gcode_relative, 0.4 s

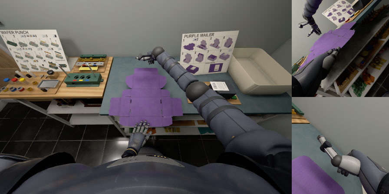R 772 -33 971, 18 3 -98, 97 17 18, 0, tips 115 44 45, 20 36 107, 5 38 106, -10 39 109, -33 99 105. L 235 23 830, 25 -9 -96, -91 32 -27, 30, tips 56 -104 74, 27 -144 97, 4 -154 101, -18 -145 97, -40 -122 85. Base. Head 0 57. Camera 120 0 1486, 54 0 -84, 0 -100 0

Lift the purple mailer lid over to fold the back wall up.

T1 G91 G1 X-9.5 Y-1.9 Z-48.8 A0.0 B0.5 C-0.5 S0.0
T1 M100 (ring) 0.6 -2.1 -5.4
T2 G91 G1 X0.0 Y0.0 Z0.0 A0.0 B0.0 C0.0 S29.3
